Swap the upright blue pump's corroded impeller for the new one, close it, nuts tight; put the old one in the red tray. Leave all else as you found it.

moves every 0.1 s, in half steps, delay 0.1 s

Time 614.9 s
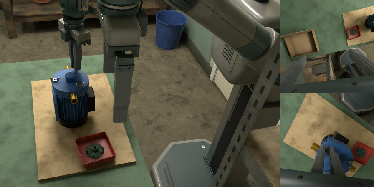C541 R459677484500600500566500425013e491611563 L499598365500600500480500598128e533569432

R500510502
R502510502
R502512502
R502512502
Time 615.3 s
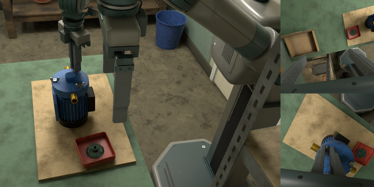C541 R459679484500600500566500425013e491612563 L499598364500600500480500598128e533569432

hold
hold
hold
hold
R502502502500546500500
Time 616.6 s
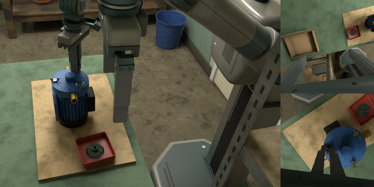C541 R459680484500600500453500412013e492610563 L499598365500600500480500598128e533569432

R502502500500650500500e503486494
R502504500500650500500
R502504500500650500500
R502504500500650502500
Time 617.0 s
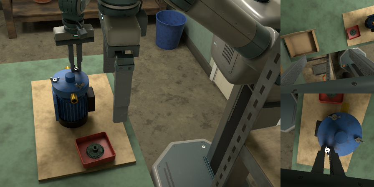C541 R459680484500600500406500466013e492608563 L499598365500600500480500598128e533569432

R502504500500650502500
R502504500500650502500
R502504500500652500500
R502504500500652500500e505482493
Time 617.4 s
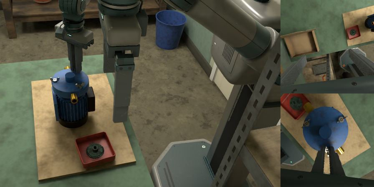C541 R459680484500600500417500555013e493605562 L499598365500600500480500598128e533569432

R502504500500654500500
R502504500500654502500
R502504500500656500500
R502504500500658500500
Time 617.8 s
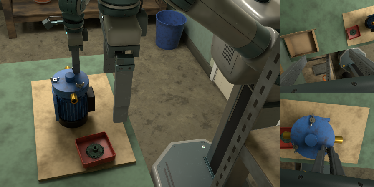C541 R459680484500600500476500597013e493602561 L499598365500600500480500598128e533569432

R502504500500658500500
R502504500500658500500e508472485
R502504502500658500500
R502504502500652500500
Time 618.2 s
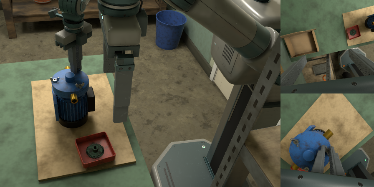C541 R459680484500600500559500581013e494598560 L499598365500600500480500598128e533569432

R502504502500636500500
R502504502500618500500
R502504502500602500500e511470477
R502504502500572500500
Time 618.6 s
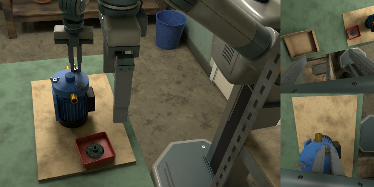C541 R459680484500600500600500504013e496593559 L499598364500600500480500598128e533569432

R502504502500540500527
hold
hold
hold
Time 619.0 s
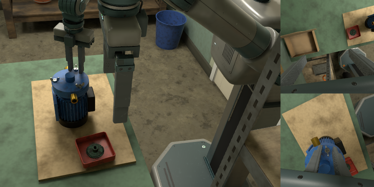C541 R459681484500600500597500474030e498589557 L499598364500600500480500598128e533569432

hold
hold
hold
R502498500500450500500
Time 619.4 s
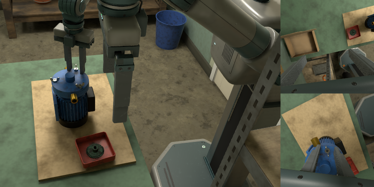C541 R459681484500600500596500473040e498589557 L499598365500600500480500598128e533569432

R502498500500400500500
R502498502500362500500
R500496502500350502500
R502496502500348502500
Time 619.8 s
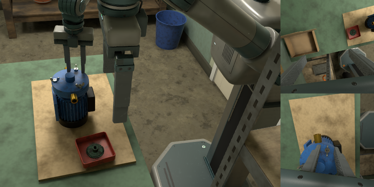C541 R459681484500600500599500514040e496592558 L499598364500600500480500598128e533569432

R502496502500348502500e491530505
R502498502500348500500
R502498502500348500500
R502498502500348500500
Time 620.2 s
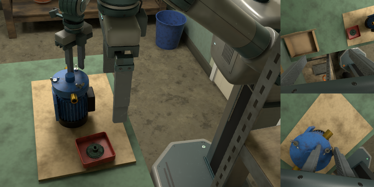C541 R459681484500600500554500584040e495596560 L499598365500600500480500598128e533569432

R502498502500348500500
R502498502500348500500
R502498502500348500500e494524501
R502498502500348500500
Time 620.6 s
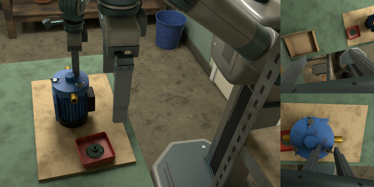C541 R459681484500600500472500596040e494601561 L499598365500600500480500598128e533569432

R502496502500348500500
R502496502500348500500
R502498502500348500500
R502498502500348500500
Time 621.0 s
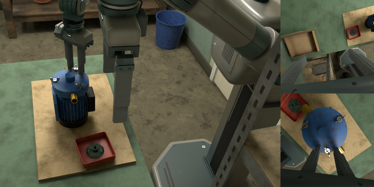C541 R459681484500600500409500542040e493604562 L499598364500600500480500598128e533569432

R502498502500348500500
R502498502500348500500e495520494
R502498500500348500500
R502498502500348500500
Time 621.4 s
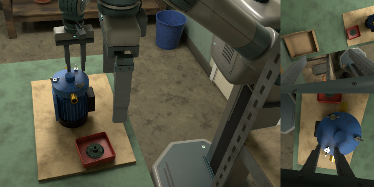C541 R459680484500600500409500459040e492608563 L499598365500600500480500598128e533569432

R504498502500348500500
R504498502500348500500
R502496502500348500500e497514494
R502496502500348500500
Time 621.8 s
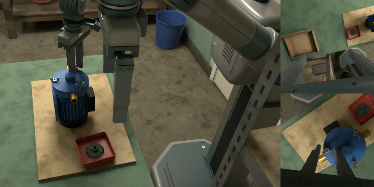C541 R459680484500600500471500404040e492610563 L499598365500600500480500598128e533569432

R502496502500348500500
R502498502500352500500
R502498500500386500500
R502498502500432502460
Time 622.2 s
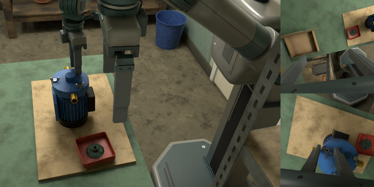C541 R459680484500600500553500415040e491612563 L499598364500600500480500598128e533569432

R502498502
hold
hold
hold
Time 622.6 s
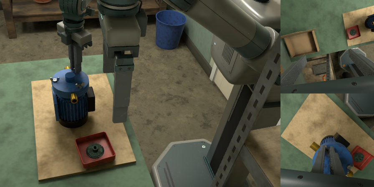C541 R459680484500600500575500434013e491613563 L499598365500600500480500598128e533569432

hold
R502498502500546500500
R502498502500594500500e501492492
R502498502500632500500
R502498502500644500500
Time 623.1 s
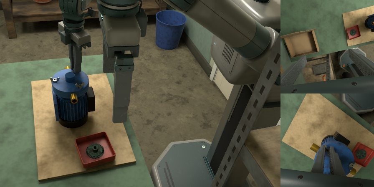C541 R459680484500600500561500421013e491613563 L499598365500600500480500598128e533569432

R502498500500646500500
R502498500500648500500
R502498500500648500500e503484492
R502498500498648500500
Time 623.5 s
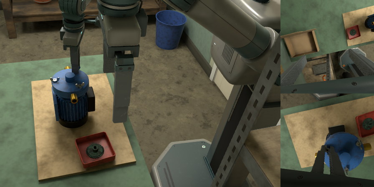C541 R459680484500600500495500400013e492611563 L499598365500600500480500598128e533569432

R502498500498648500500
R502498500498648500500
R502498500500648500500
R502498500500650500500
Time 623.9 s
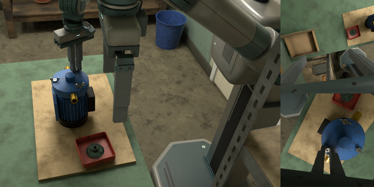C541 R459680484500600500417500445013e492608563 L499598365500600500480500598128e533569432

R502498500500650500500
R502498500498650502500e503482494
R502498500498648502500
R502498500500648502500
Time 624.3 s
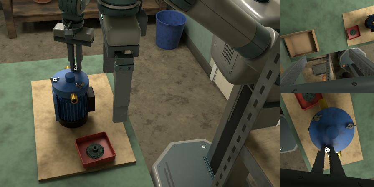C541 R459680484500600500401500515013e493605562 L499598365500600500480500598128e533569432

R502498500500648500500
R502498500500648500500e505480489
R502498500500648502500
R502498500500648502500
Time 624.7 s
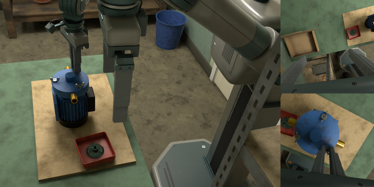C541 R459680484500600500453500588013e493602561 L499598365500600500480500598128e533569432

R502498500500650500500
R502498500500650500500
R502498500500648500500
R502498500500648502500e508474483
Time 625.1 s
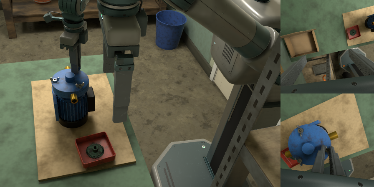C541 R459680484500600500534500594013e494598560 L499598365500600500480500598128e533569432

R502498500500648502500
R502498500500648500500
R502498502500648500500
R502498502500642500500e511470477
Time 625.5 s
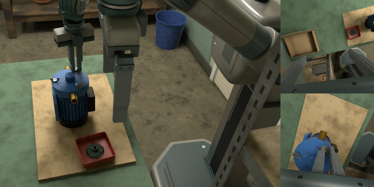C541 R459680484500600500588500547013e496593559 L499598365500600500480500598128e533569432

R502498502500604500500
R502498502500558500527
hold
hold
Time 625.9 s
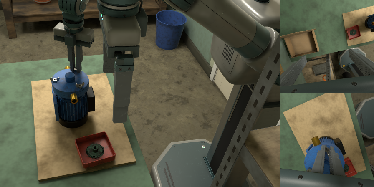C541 R459680484500600500597500475021e498588556 L499598364500600500480500598128e533569432

hold
R502498502
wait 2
R502498502500454500500
R502498502500406500500
